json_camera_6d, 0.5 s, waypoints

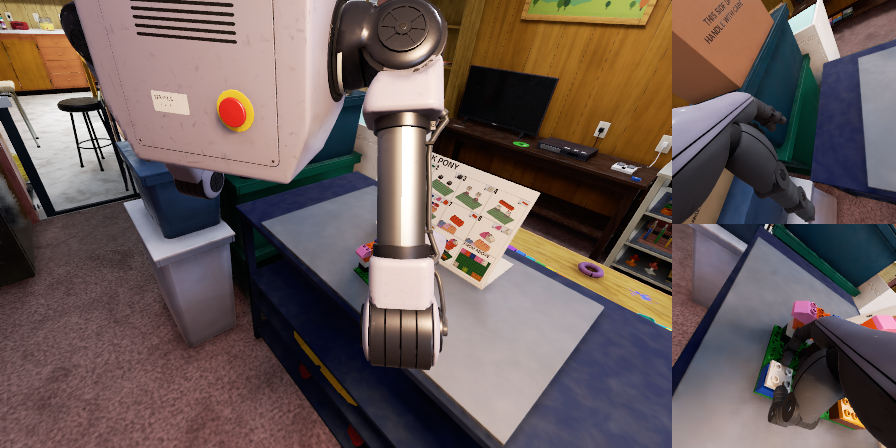R 128 158 885, -5 84 54, -36 -52 78, 15, tips 16 25 108, 23 66 109, 5 43 71, -11 40 63, -27 38 57. L -294 -314 1007, -5 84 53, -27 50 -82, 96, tips 15 12 123, 26 -105 124, 5 -106 125, -16 -106 122, -40 -102 103. Base. Camera 642, 5 -84 -53
{"right": {"position": [0.128, 0.158, 0.885], "rotation": [-0.932, 0.149, -0.330, -0.357, -0.518, 0.777], "gripper": 0.015, "thumb": [0.016, 0.025, 0.108], "index": [0.023, 0.066, 0.109], "middle": [0.005, 0.043, 0.071], "ring": [-0.011, 0.040, 0.063], "little": [-0.027, 0.038, 0.057]}, "left": {"position": [-0.294, -0.314, 1.007], "rotation": [0.963, 0.187, -0.196, -0.265, 0.504, -0.822], "gripper": 0.096, "thumb": [0.015, 0.012, 0.123], "index": [0.026, -0.105, 0.124], "middle": [0.005, -0.106, 0.125], "ring": [-0.016, -0.106, 0.122], "little": [-0.040, -0.102, 0.103]}, "base": [0.000, 0.000, 0.000]}

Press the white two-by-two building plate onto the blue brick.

{"right": {"position": [0.126, 0.168, 0.889], "rotation": [-0.932, 0.148, -0.330, -0.358, -0.516, 0.779], "gripper": 0.000, "thumb": [0.016, 0.029, 0.107], "index": [0.023, 0.061, 0.108], "middle": [0.005, 0.043, 0.071], "ring": [-0.011, 0.040, 0.063], "little": [-0.027, 0.038, 0.057]}, "left": {"position": [-0.294, -0.314, 1.007], "rotation": [0.963, 0.187, -0.196, -0.265, 0.505, -0.822], "gripper": 0.096, "thumb": [0.015, 0.012, 0.123], "index": [0.026, -0.105, 0.124], "middle": [0.005, -0.106, 0.125], "ring": [-0.016, -0.106, 0.122], "little": [-0.040, -0.102, 0.103]}, "base": [0.000, 0.000, 0.000]}
